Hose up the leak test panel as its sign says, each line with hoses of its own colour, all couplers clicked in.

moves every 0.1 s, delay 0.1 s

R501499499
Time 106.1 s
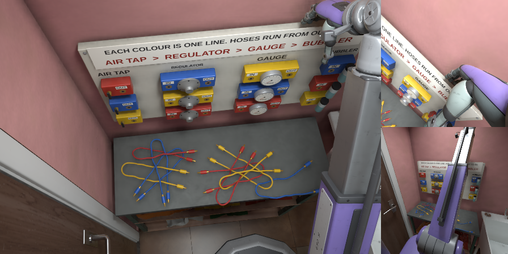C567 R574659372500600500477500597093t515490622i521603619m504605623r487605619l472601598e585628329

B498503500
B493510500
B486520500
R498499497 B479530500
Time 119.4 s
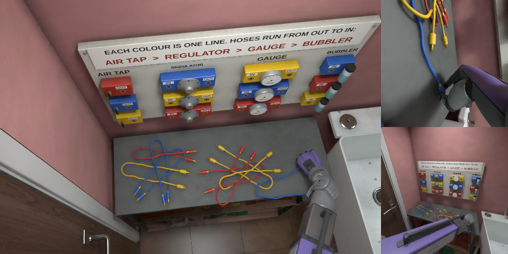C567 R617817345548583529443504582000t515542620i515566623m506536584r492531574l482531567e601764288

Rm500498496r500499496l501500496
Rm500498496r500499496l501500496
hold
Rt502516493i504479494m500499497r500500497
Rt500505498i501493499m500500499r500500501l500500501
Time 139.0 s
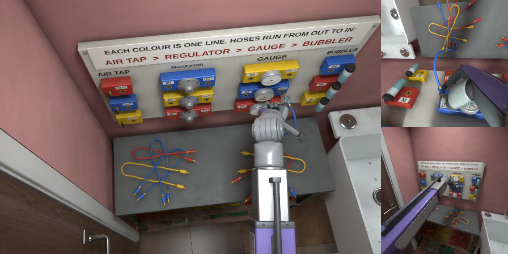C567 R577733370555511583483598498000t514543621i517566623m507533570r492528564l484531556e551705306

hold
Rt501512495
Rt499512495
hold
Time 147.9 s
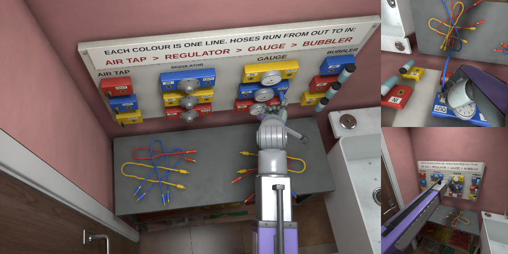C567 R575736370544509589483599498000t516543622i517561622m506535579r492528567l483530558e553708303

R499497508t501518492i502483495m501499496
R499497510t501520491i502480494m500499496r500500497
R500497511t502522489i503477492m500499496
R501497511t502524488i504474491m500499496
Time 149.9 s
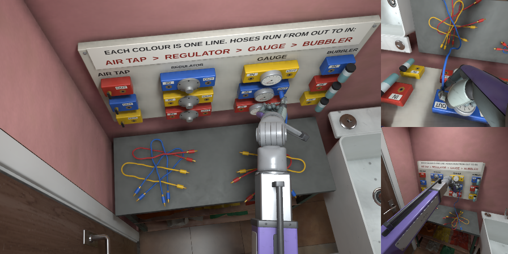C567 R574735371544509589483599498000t517546621i518563623m507534572r492528565l483531557e553707304

hold
R500499497
R500499499t500514492i501479493m500500502r500501502l500500502
R500500499t499495499i499493499m500500505r500500505l500500508
R500501499t498482501i498504500m500501509r500501508l500501512
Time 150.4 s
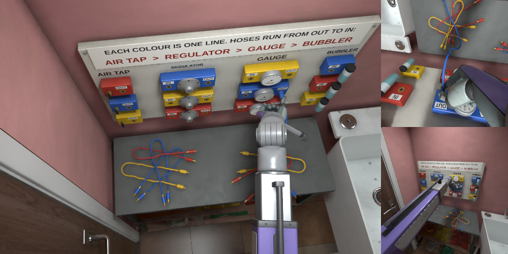C567 R575735372544509589483599498000t516545621i517563622m507534572r492529566l483531558e553707304

R500502499t499481501i498506500
R500501498t499485501i498508501m499503508r500501504l500501506
R499501495t500494500i499504500m499502507r499501503l500501504
R499499491t500499500i500501500r499501503
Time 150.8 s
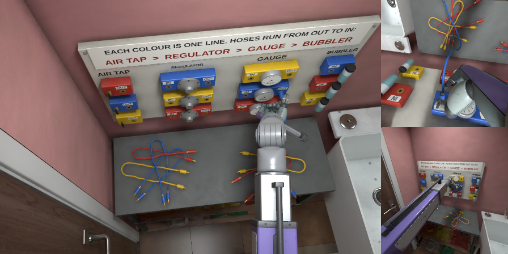C567 R574736371544509589483599498011t515526622i515569623m506536582r492530575l482531568e553707304

R498498484
R497497478m500500501
R497490473
R498484472
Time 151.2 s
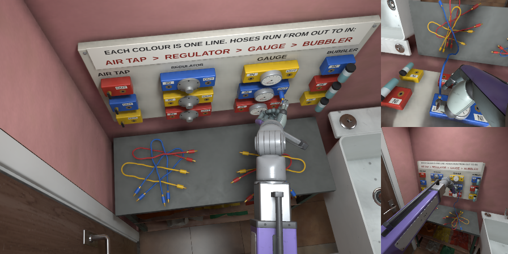C567 R573735364544509589483599498011t515526622i515569623m506536586r491531578l482532570e552707298

R499486481
hold
hold
hold
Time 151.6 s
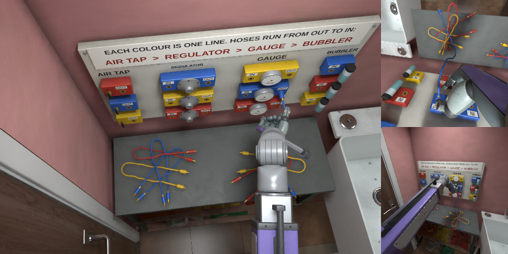C567 R572731358544509589483599498011t515526622i515569623m506536587r491531578l482532570e551704291

hold
R500498491500503502500t500502500i500499500
R499496483500506505500t501508498i501492499m500499498r500500498l501500499
R500494481500509508500t500502500i500498500m500500501r500501500l500500501
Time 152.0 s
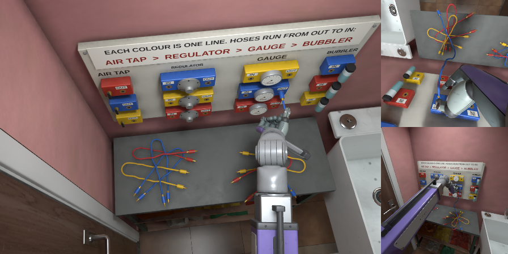C567 R572731356546510588481598499010t515527622i515568623m506536587r491531578l482532570e551704291

R502494484501512510500t500499500i500501500m500500501
R504495487501515512500r500500501
R505495488501516512500t500498501
R506495490501516512500
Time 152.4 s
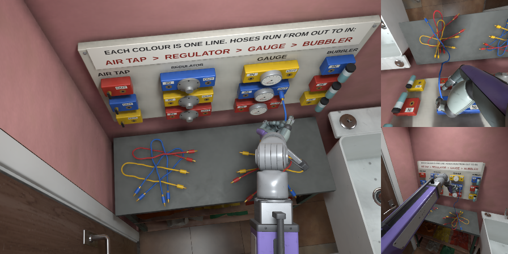C567 R573729350559517579467594504008t515528621i515567623m506536587r491532578l481532571e550700287

R506496491501516513500l501501500
R507496492501516513500
R507497492501516512500
R507498492501517512500
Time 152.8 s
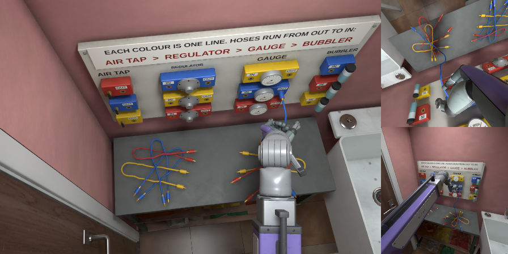C567 R576728346571527565453587515009t515527622i515567623m506536587r491531579l482532570e551696288

R507500492501517511500
R508500493501517511500
R508501494502516511500
R508502494502517512500
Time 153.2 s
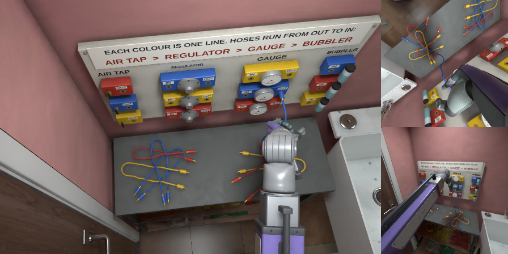C567 R579728342579538547445579529009t515527622i515567623m506536587r491531579l482532570e552694290

R508503493502517511500
R508504493501517511500
R509505493501517511500
R509506494502517511500
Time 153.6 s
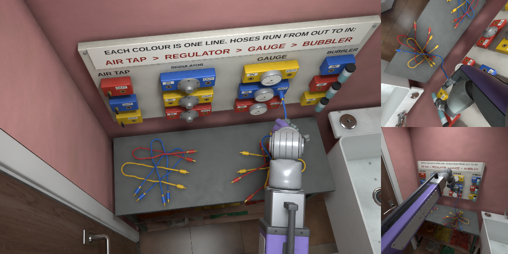C567 R582730339582550529442569544009t515528622i515567623m506536587r491531579l482532570e555692291

R509506494502517511500
R509507494502517510500
R509508494502517510500
R509510494502517510500
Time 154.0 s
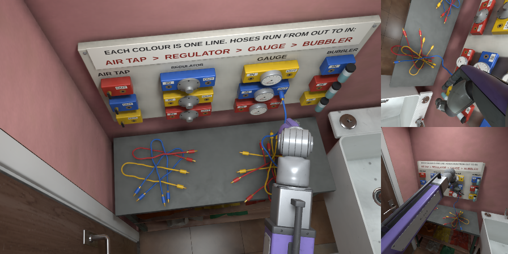C567 R586734336578561511445559560009t515528622i515567623m506536587r491531579l482532570e560692293

R509511493502517511500
R510512493501517510500
R510512493501517510500
R510513494502517510500
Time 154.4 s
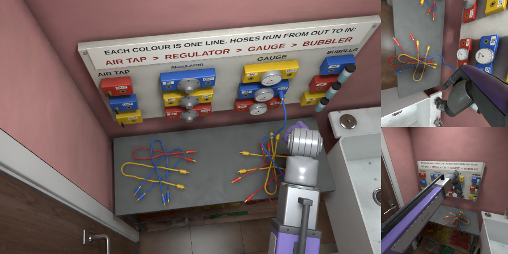C567 R589739333569572495454550573009t515528622i515567623m506536587r491531579l482532570e565694294

R510514494502518510500
R509515494502518510500
R510516493501518510500
R510517493501517510500
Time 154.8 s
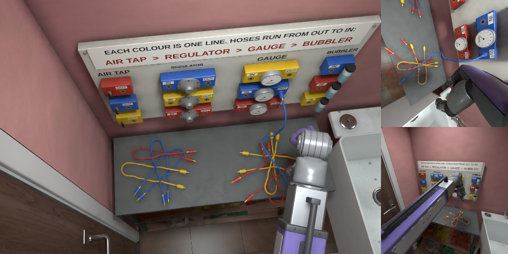C567 R592745330555581481467542585009t515528622i515567623m506536587r491531579l482532570e571698294

R510517493501517510500
R509518493502518509500
R509520493501518509500
R509521493501518509500
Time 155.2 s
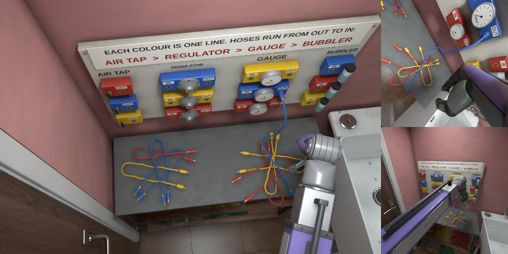C567 R596753327537588471484537592009t515528622i515567623m506536587r491531579l482532570e577702293

R510521494501517510500
R510521493501518510500
R509522493501518509500
R509524493501518509500
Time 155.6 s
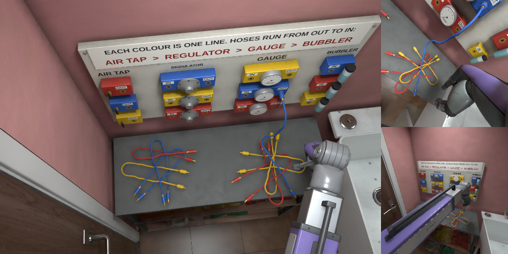C567 R599762324517592465503535594009t515528622i515567623m506536587r491531579l482532570e584709292

R509525493501518509500
R508525493500518509500
R508526492500517509500
R507525493500516508500
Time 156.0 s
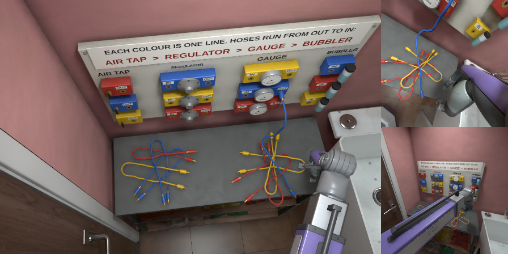C567 R601773321495593464522536591009t515528622i515567623m506536587r491531579l482532570e590717290

R506524493500514507500
R504522493500512506500
R502519494500509504500
R500512496
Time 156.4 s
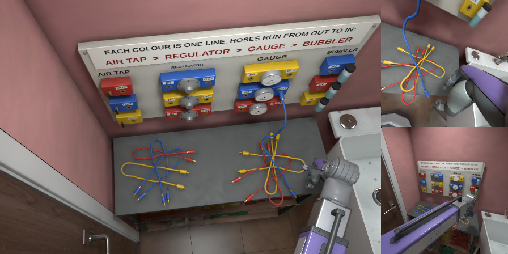C567 R603783318480592467535539585009t515528622i515567623m506536587r491531579l482532570e595726288

R500504498
hold
hold
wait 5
R500502502500501500500
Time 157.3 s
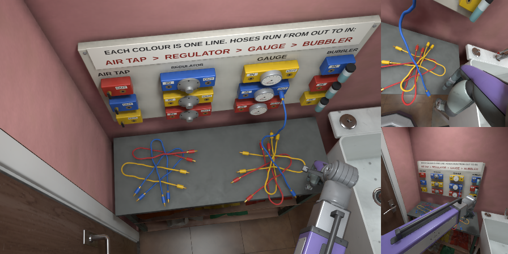C567 R603785318478592467537539584009t515528622i515567623m506536587r491531579l482532570e596728287

R499507504499501499500
R496518504499501497500
R494528502498502497500
R495529500498502498500
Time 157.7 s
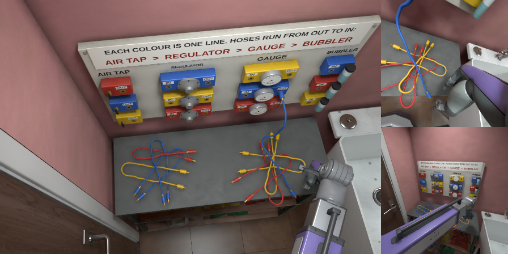C567 R602790319480592466539539583009t515528622i515567623m506536587r491531579l482532570e595731288

R496526499498501498500
R496523496
R496519495500500500500
R497511496
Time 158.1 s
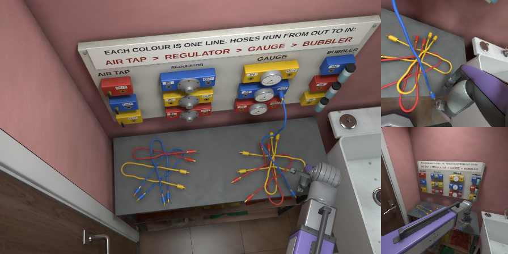C567 R600801318481591464541540582009t515528622i515567623m506536587r491531579l482532570e592740289

R499503498
hold
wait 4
R499500500
hold
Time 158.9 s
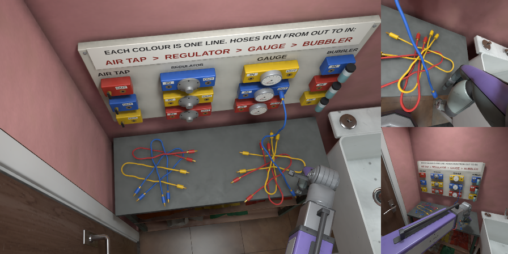C567 R600803318481591464541540582009t515528622i515567623m506536587r491531579l482532570e591742288

hold
hold
R498508501501501501500t500498500i500503500
R495517503t500496500i500504500
R494521501501501501500
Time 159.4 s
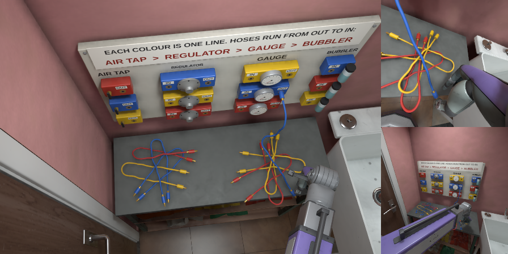C567 R599804318480592465541540582010t515527622i515568623m506536587r491531579l482532570e591743288

R495520498
R496517495
R496514495
R498507497
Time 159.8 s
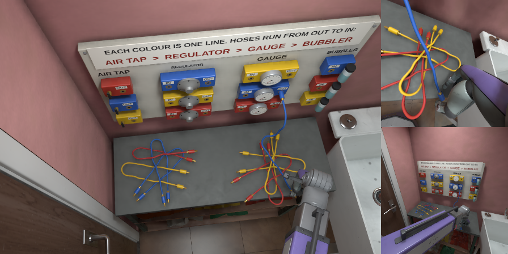C567 R597812318479592466541540582015t515524622i515571623m506536587r491531579l482532570e590750288

hold
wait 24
R500500499
R501501499
R501501498
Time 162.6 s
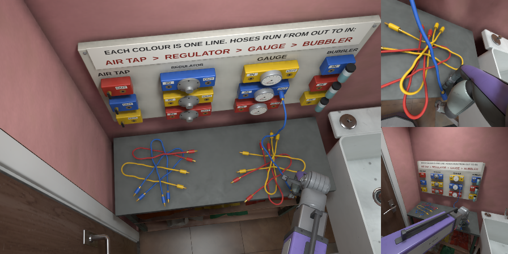C567 R596814317479592466541540582015t515524622i515571623m506536587r491531579l482532570e589752287

R501501499
hold
R500501499500500501500i500501500
R500500499i499502500
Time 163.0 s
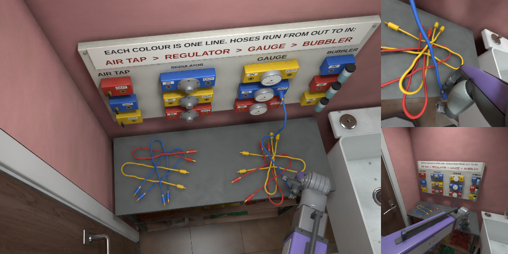C567 R597814317479592466541540582014t515524622i515570623m506536587r491531579l482532570e590752287

hold
Ri499502499
Rt500505500i500494500
Rt500506500
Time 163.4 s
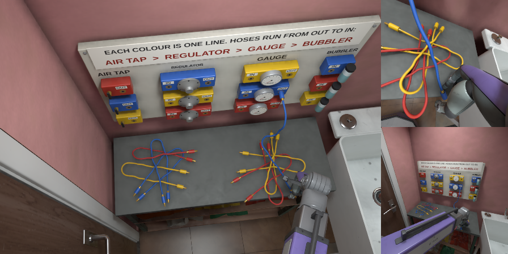C567 R597814317478592466541540582015t515524622i515571623m506536587r491531579l482532570e590752287

Rt500506500i500497500
Rt500505500i501497500
Rt500505500i501495500
Rt500505499
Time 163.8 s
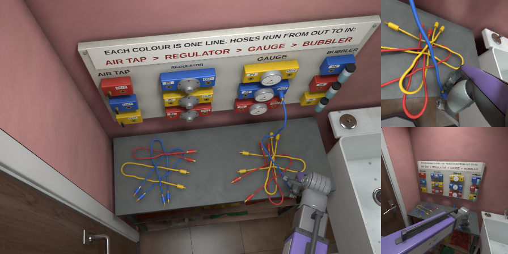C567 R597815317478592466541540582005t515530622i515566623m506536587r491531579l482532570e590752287

Rt500505500i501495499
Rt500504500i501495499
Rt500504498i500494499m500500499r500500499
Rt502515493i502484495m500499496r500499496l501499497
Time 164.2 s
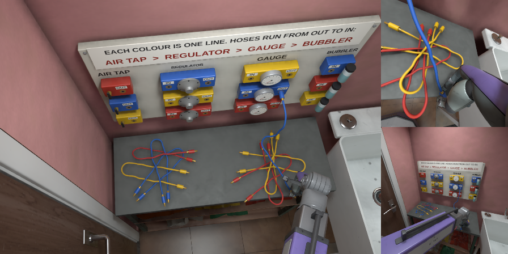C567 R597815317478592466541540582000t515534623i517561622m506536587r491531579l482532570e590752287

Rt503525488i504475491m500498496l501499496
Rt503526487i505473489m500498496r500499496l502499496
Rt503527487i505473488m500498496r500499496l502499496
Rt504527487i505473488m501498496r500499496l501500496
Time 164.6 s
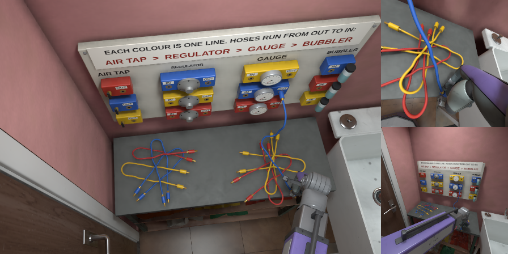C567 R597815317478592466541540582000t515536621i516559622m506534583r491530575l483531566e590752287

Rt504524490i504476491m501499496r500499496l501499496
Rt503516494i502485495m500499496r500499496l501499496
Rt503512496i502488497m500499496r500499496l501500496
Rm500499496r500499496
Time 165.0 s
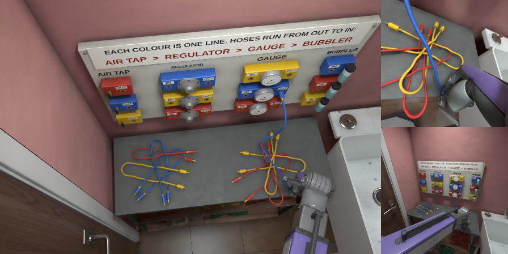C567 R597815317478592466541540582000t514536622i517559622m507533578r492529571l484530561e590752287

Rm500499496r500499496
Rm500500496r500500496l500500498
R500498500500500499500
R500491500499497497500
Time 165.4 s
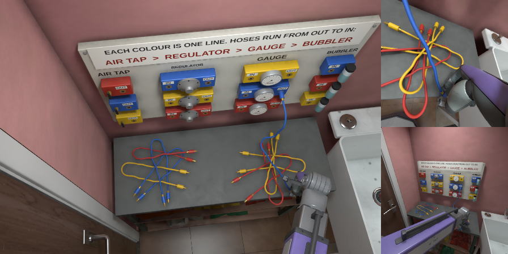C567 R597815317478592466541540582000t515535622i518559622m507532573r492528567l484531558e590752287

R500483500499494495500t503514495m500501498r500500497
R501480501499490493500
R502481501499486492500
R503484502499484492500
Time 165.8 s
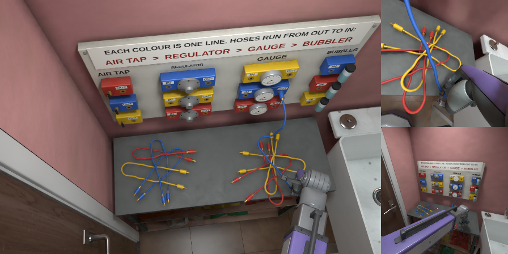C567 R597809317487592464537539584000t515535622i518559622m507533570r492528565l483531556e588748287

R503486502499483492500
R503488502499482492500
R503489502499482492500
R503490502498482492500
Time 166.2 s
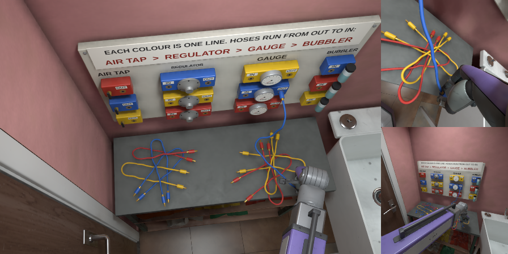C567 R599804318507592461520537591000t515535622i518559622m507533570r492528565l483531556e585743288

R503491502498482492500t504514495i500489497
R503491502498482492500
R502491503498483492500
R502490503497483492500
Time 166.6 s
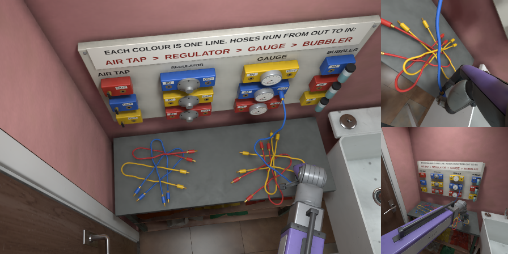C567 R601800319527589463501538592000t516534622i516559622m507533570r492528565l483531556e583741288

R503490503497483492500
R503490504496482491500
R502490504496483491500
R502489505496483491500
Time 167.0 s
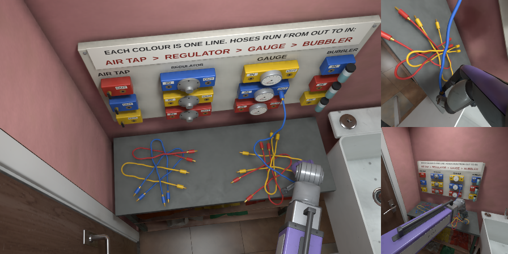C567 R603796320546583468483543589000t517534622i516559622m507533570r492528565l483531556e580738289

R502487505496483491500
R502486505496483491500
R502486505496483491500t501515495
R502486506495483491500
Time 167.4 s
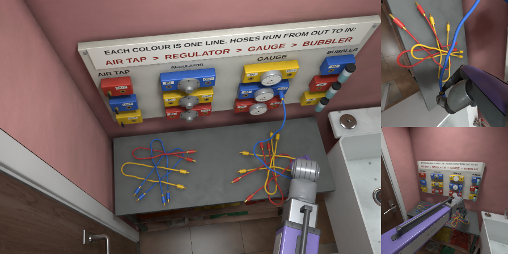C567 R604790323562575476469551580000t517534622i516559622m507533570r492528565l483531556e578736291

R502485507495483491500
R502483508495483491500
R502482508496484491500
R501480509496484490500
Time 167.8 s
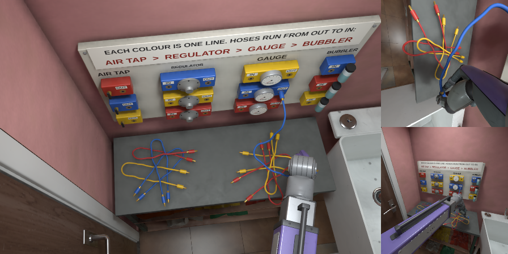C567 R606784326576565488458561567000t517535622i516559622m507533570r492528565l483531556e575732292

R501479509495483490500t500514494i502489497
R501478510495483490500
R502477510496484490500
R502475511496484490500
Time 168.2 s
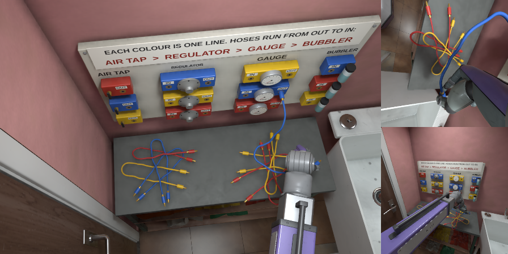C567 R606776331585553503453571552000t516535622i517559622m507533570r492528565l483531556e573727293

R502473512496483491500
R502471513496483490500
R502470514497484490500
R501469515497484490500
